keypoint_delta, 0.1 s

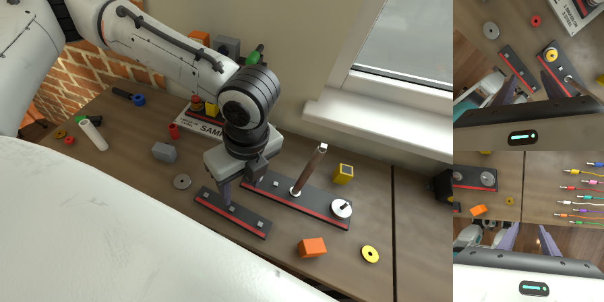R 377 346 -2, 0 100 0, 88 0 -47, 53. L 31 423 200, 1 100 0, 84 -1 54, 65. Base. Head 28 54. Camera 513, 0 81 59, 100 0 0

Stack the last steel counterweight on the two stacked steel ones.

R500500500500499500500499500 L440517525498501500498499500 B500500500
